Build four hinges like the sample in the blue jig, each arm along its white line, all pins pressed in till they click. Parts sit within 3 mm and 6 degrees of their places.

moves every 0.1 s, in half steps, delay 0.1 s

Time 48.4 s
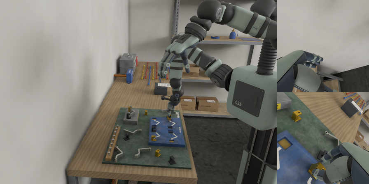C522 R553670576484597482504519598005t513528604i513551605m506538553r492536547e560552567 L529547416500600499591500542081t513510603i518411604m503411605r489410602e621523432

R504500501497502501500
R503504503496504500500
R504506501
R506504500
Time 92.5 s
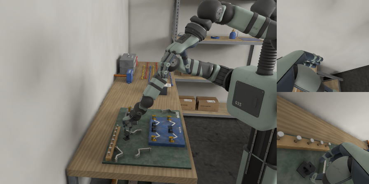C522 R488672526500600500437500578018t513518605i513561606m506537562r492534556e542568520 L530547416500600499591500542081t513510603i518411604m503411605r489410602e621523432

R503522499t500503500i500497500
R503518497t500507500i500493500
R505512498
Rt500506500i500493500
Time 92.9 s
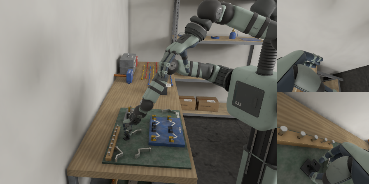C522 R488676526500600500437500578015t513520605i513558606m506537562r492534556e541571519 L530547416500600499591500542081t513510603i518411604m503411605r489410602e621523432

Rt500506500i501494500
Rt500504499i501495499
R503498499500502500500t500507497i501492497m500500499r500500498
Rt501510496i502489496m500500497
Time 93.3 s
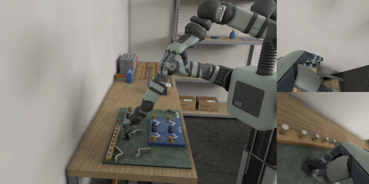C522 R489677526500600500437500578006t513526605i513552606m506537562r492534556e541572519 L530547416500600499591501542081t513510603i518411604m503411605r489410602e621523432

Rt501511496i501490496r500500497
Rm500500497
Ri501490497m500500497r500500498
Rt501510497r500500498
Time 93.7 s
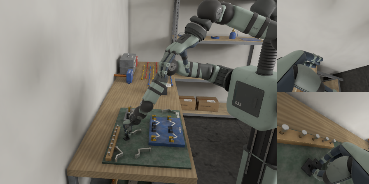C522 R489677526500600500438500578004t513527604i513551605m506537559r492534552e541572519 L530547416500600499591500542081t513510603i518411604m503411605r489410602e621523432

hold
Rm500500498r500500498
hold
R502490501m500500498r500500498
